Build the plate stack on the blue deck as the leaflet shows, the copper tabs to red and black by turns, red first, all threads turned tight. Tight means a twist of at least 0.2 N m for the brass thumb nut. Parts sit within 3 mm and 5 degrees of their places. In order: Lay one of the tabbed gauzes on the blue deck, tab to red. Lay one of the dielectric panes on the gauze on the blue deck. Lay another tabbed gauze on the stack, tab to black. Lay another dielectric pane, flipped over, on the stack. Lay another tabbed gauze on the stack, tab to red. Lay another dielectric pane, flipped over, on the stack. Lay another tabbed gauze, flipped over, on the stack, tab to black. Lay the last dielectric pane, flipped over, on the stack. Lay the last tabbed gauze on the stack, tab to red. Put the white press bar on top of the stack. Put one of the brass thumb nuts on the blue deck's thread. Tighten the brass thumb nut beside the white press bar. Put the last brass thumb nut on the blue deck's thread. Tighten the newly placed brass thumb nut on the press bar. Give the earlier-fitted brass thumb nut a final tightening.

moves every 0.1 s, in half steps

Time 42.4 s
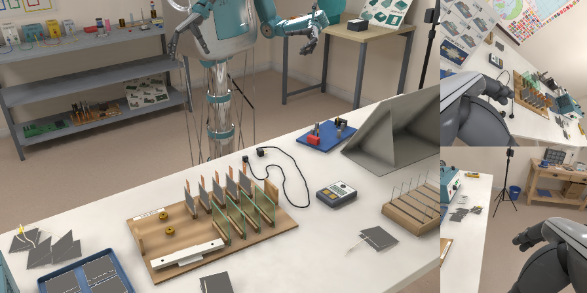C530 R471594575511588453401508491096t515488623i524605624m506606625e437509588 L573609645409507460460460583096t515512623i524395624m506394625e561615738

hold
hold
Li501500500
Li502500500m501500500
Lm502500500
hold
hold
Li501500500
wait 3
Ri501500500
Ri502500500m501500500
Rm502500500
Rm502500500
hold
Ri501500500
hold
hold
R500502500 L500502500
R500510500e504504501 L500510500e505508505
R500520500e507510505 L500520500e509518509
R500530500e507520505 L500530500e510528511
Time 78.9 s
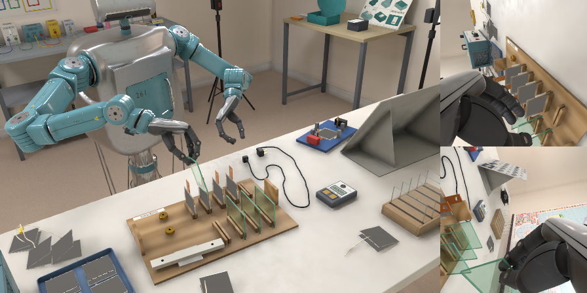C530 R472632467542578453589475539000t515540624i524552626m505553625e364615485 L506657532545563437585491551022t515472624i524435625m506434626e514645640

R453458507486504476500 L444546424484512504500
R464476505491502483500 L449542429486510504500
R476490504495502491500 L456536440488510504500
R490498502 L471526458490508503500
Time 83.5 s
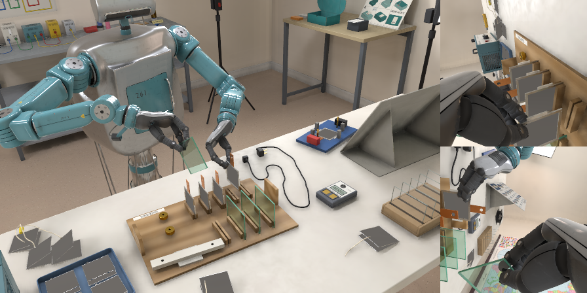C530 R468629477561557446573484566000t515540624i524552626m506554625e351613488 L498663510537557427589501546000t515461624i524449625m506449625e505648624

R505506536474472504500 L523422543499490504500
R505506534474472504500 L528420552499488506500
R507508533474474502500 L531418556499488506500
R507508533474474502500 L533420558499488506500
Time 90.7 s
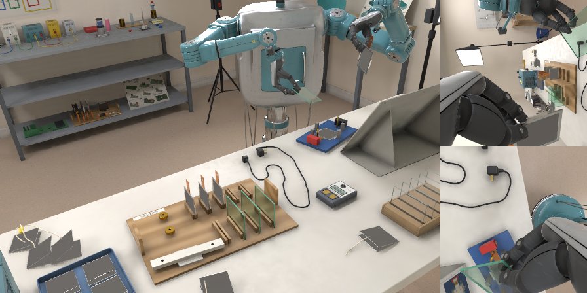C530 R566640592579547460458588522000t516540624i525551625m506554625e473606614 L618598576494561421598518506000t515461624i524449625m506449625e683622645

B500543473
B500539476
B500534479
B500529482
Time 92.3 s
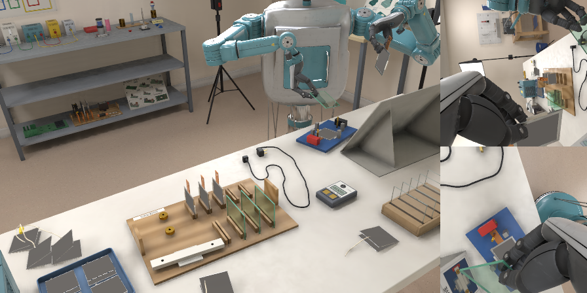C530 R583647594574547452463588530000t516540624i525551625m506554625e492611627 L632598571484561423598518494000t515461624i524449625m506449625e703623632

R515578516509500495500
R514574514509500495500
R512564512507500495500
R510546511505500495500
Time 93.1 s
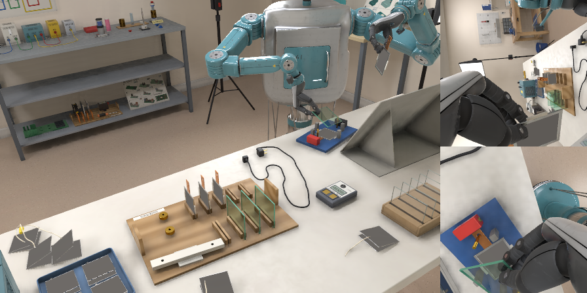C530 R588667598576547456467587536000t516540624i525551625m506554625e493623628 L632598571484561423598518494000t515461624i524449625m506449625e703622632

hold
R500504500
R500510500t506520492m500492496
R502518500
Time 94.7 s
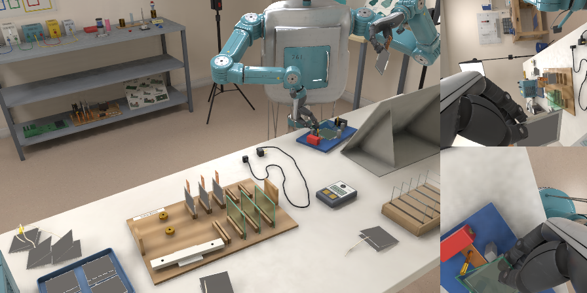C530 R588682598573554458461583540000t517540624i525551626m506554625e497628628 L632598571484561423598518494000t515461624i524449625m506449625e703623632

R500516500505500509500
R500512500503500508500
R500510500503500506500t504514495i496490496m500495497
R502506498503500506500t501505499i498497499m500498499
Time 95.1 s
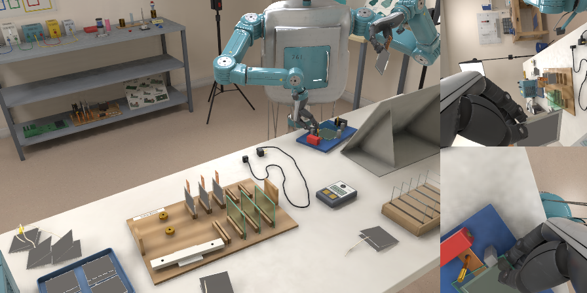C530 R588685598570559460457580542000t517540624i525552626m507554625e500628627 L632598571484561423598518494000t515461624i524449625m506449625e703622632

R502502498503500506500t500499500i500501500m500501500
R504498497505500507500t500499500
R505496495506500511500t500498500i500501500m500502500
R507496493506500513500t500498499i500501499m500502499
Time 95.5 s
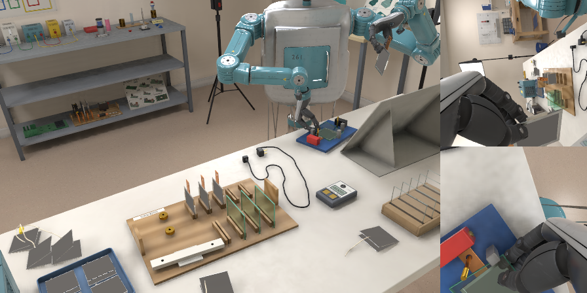C530 R589685597566565462452575545003t516538625i526555626m507557626e503627625 L632598571484561423598518494000t515461624i524449625m506449625e703623632

R505498495506500511500t500494499i501507499m500505499
R498498500505500507500t500492500i501510499m499506500
R490498503t499494501i499508500
R487498506t499498501i498502500
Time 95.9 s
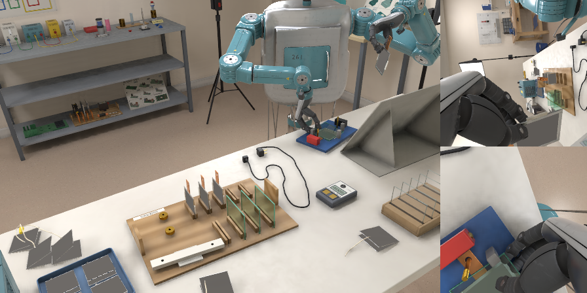C530 R588685597563569464448571547018t516531624i526563625m506563626e506626623 L632598571484561423598518494000t515461624i524449625m506449625e703623632

R485498508t499498500i498502500m500503499
R485490508498500498500t500498500i499502500m500503499
R487480508497500494500t500498500
R487468506495500493500m500501500
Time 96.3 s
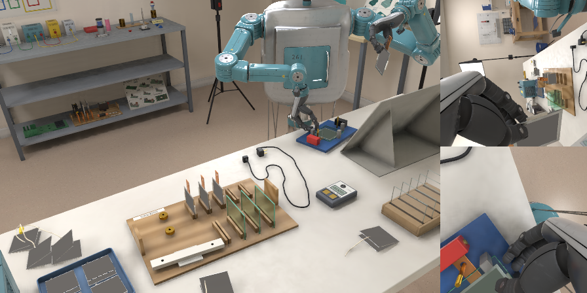C530 R585682599564567463450573546022t515529625i524565625m506566625e502625625 L632598571484561423598518494000t515461624i524449625m506449625e703623632

R489460506495500491500
R490452503497500492500
R492448503497500494500
R494458503497500496500
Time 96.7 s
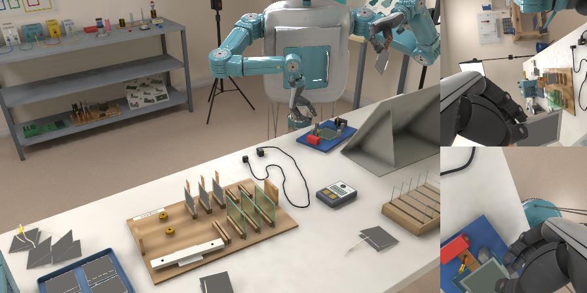C530 R583671600568562460454577544022t515529625i524565625m506566625e496621626 L632598571484561423598518494000t515461624i524449625m506449625e703623632

R496472503
R498486500500498498500
hold
hold
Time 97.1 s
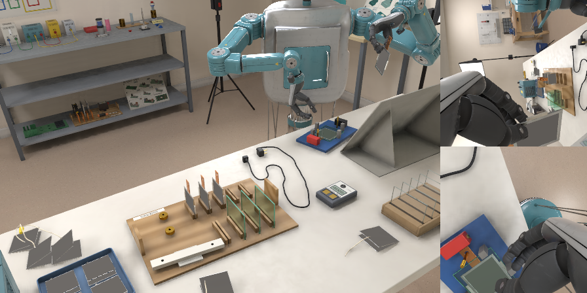C530 R582668600568561461455578543022t515529625i524565625m506566625e495620626 L632598571484561423598518494000t515461624i524449625m506449625e703623632

hold
R498492500502504498500 L498500502500496502500
R494482499503508495500 L495500505503492504500
R483468495505514491500 L489502510505484505500
R472456492508520487500 L484502515505478509500
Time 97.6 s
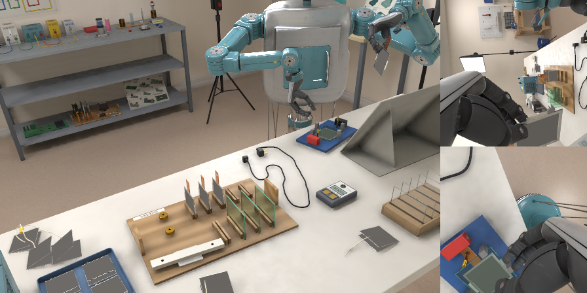C530 R581665599568560458460579547022t515529625i524565625m506566625e493618627 L631599572487562423598521500000t515461624i524449625m506448625e703622632

R464444491509524482500 L481504519508472513500
R458440488511526480500 L479508519510468513500
R451442485511528480500 L479512519512466512500
R445446484511528480500e448476540 L478516517512466514500
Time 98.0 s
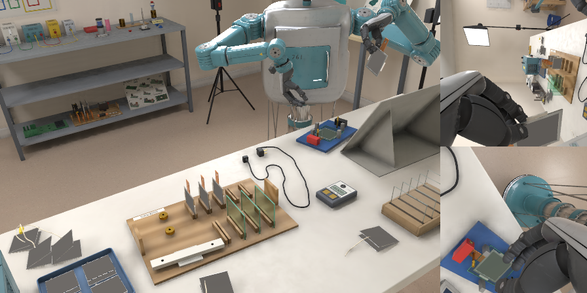C530 R572652597567554449481579559022t515529625i524565625m506566625e483615634 L627601576499567426593528524000t515461624i524449625m506448625e700622629

R441450483511530480500 L480518517514468514500
R440452481511530480500 L482518515517470516500
R438458481511528478500 L484520515519470515500
R436460479511528478500 L486522512521472515500t501489496
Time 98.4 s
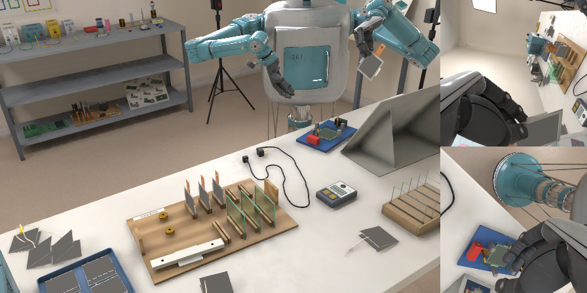C530 R559642593563548439507574566022t515529625i524565625m506566625e472611644 L624605579507576435581534548000t515461624i524449625m506448625e694623624

R434462478511528480500 L486520512522472515500
R432464480511528480500 L485522510522472515500
R432468478511528480500 L485522510522472515500e477486481
R432470478511530480500 L487524510522474515500e490472487
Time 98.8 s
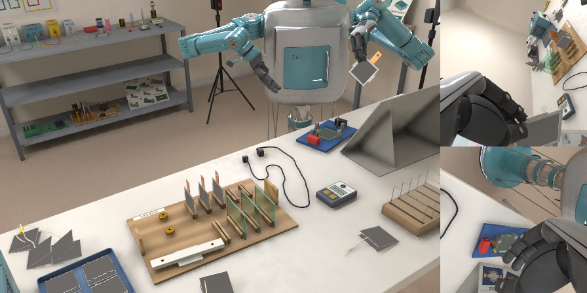C530 R546635589557545431529567568022t515529625i524565625m506566625e465610655 L621610582509585449567533567000t515461624i524448626m506448625e687622620

R430472478511530480500 L489524510522474515500e503466491
R430476478511528480500 L489526510522472515500e501466492
R430480476509528480500 L491524507522472515500e499466492
R430486476509528480500 L491526507521472515500e501470494
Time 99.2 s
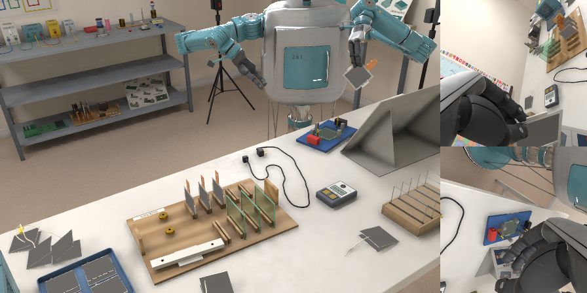C530 R528628583546543423556554563022t515529625i524565625m506566625e461608664 L618616585508594468546525585000t515461624i524448626m506448625e687615618

R434490478509526482500 L493526507521472515500e501470496
R445496482510524484500 L493526505523472517500e502470498
R460502488506516489500 L493528505523474517500e502472500
R476502491503510493500 L493528507521474515500e504474499
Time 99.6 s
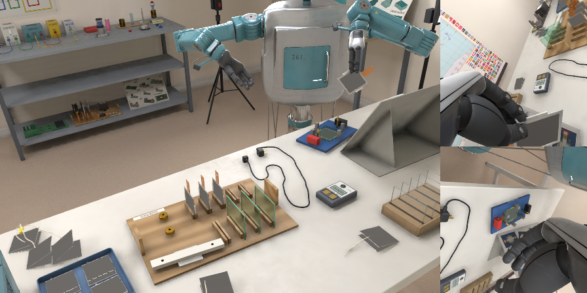C530 R516627580538543418571543556022t515529625i524565625m506566625e459607669 L616622587502599484524515596000t515461624i524448626m506448625e688609617

R489502496 L493528505521472515500e504474499
L495528505523472517500e502474502
R500500500 L495528505523472517500e507476503
L497528505522472515500e504488501
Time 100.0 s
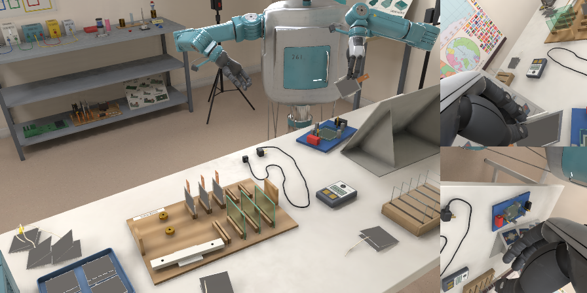C530 R514627579537543418573541554022t515529625i524565625m506566625e459607669 L615627589494600498506502600000t515461624i524448626m506448625e689603617

L497528505521474515500
L497530505521474515500
L497532505522472515500
L496530503523472517500
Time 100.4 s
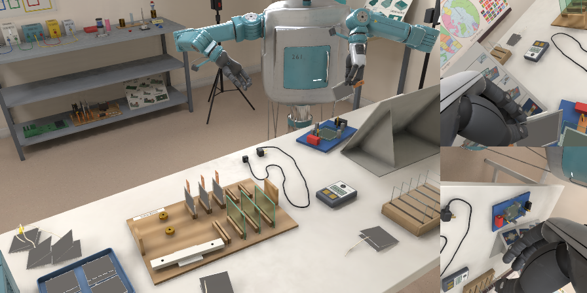C530 R515627579537543418573542554022t515529625i524565625m506566625e459607669 L614635591480597514483483597000t515461624i524448626m506448625e688606617

L496530503521472517500
L499532504521472515500
L501532504521472515500
L500532502521474515500
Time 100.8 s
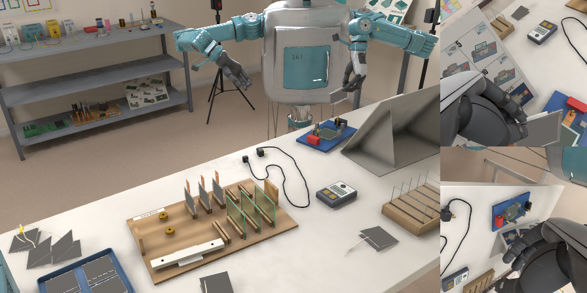C530 R515627579537543418573542554022t515529625i524565625m506566625e459607669 L612641592465591523467465588000t515461624i524448626m506448625e689612618

L499532504522474515500
L499532504522472515500
L499532504521472515500
L500532502521472515500
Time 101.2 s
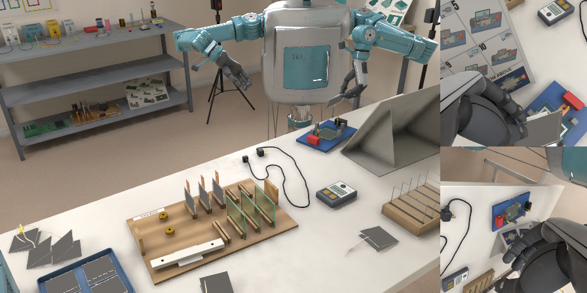C530 R515627579537543418573542554022t515529625i524565625m506566625e459607669 L612648593450582529455447572000t515461624i524448626m506448625e690618620

L500532502522472515500
L501534504522474515500
L501534504521474517500e515520516
L501534504521472517500
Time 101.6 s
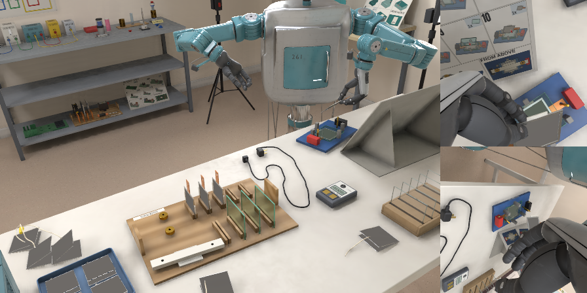C530 R515628579537543418573542554022t515529625i524565625m506566625e459607669 L611654593435570530450431553000t515461624i524448626m506448625e693623623

L501534504521472515500
L501534504522472515500
L500532502522472515500e508534523
L501532504521474515500
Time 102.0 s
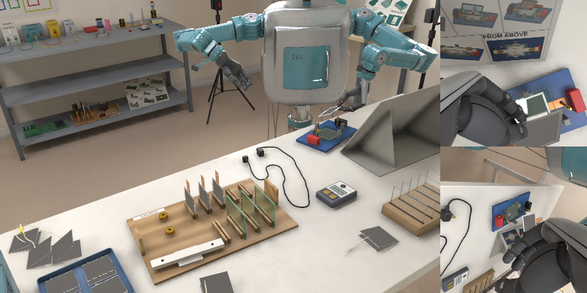C530 R515627579537543418573542554022t515529625i524565625m506566625e459607669 L611661594422558525449419529000t515461624i524448626m506448625e695629627

L501530504518476513500
L502526502516478512500
L500518502511484508500
L500512502507490505500
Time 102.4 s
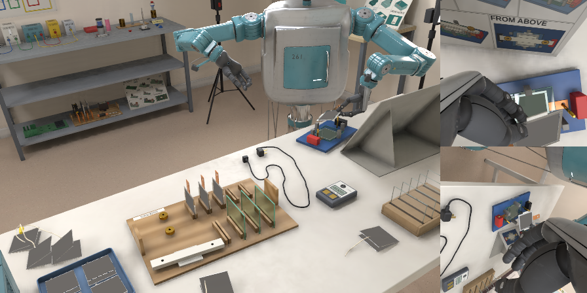C530 R515627579537543418573542554022t515529625i524565625m506566625e459607669 L611666594415549519453413513000t515461624i524448626m506448626e697633632

L500506500
hold
hold
L502504500502502500500
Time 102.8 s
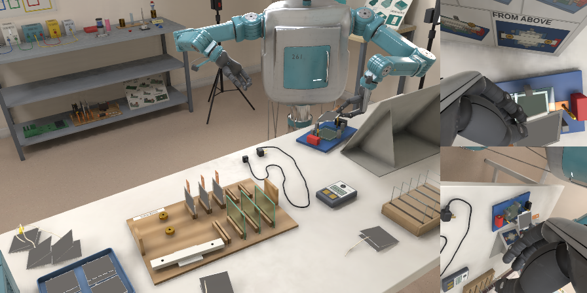C530 R515627579537543418573542554022t515529625i524565625m506566625e459607669 L610667594414547518454412510000t515461624i524448626m506448626e697634632

L502510500
L502520500502502500500
L504526499502502500500
L504526499
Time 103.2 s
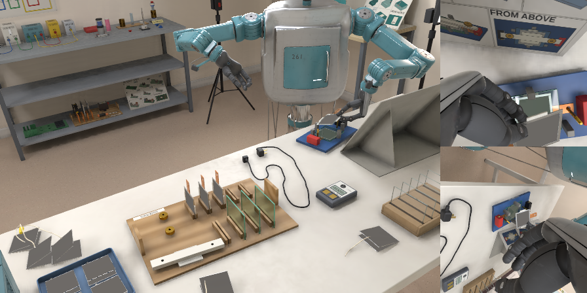C530 R515627579537543418573542554022t515529625i524565625m506566625e459607669 L611671594414547520454412509000t515461624i524448626m506448626e697635633

L502526498502500498500
L500524498
L498524500500500498500
L498524502
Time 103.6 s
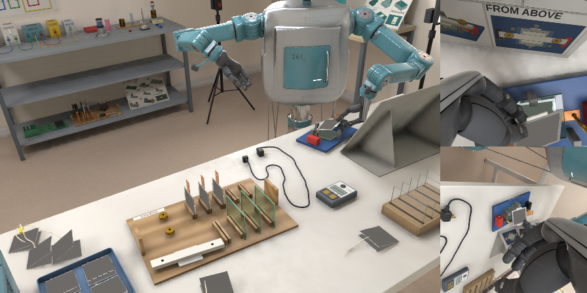C530 R515627579537543418573542554022t515529625i524565625m506566625e459607669 L611676594415548520453412508000t515461624i524448626m506448626e696637633

L500524502499500496500
L500522500497500492500
L498520498496500488500
L496520501498500486500
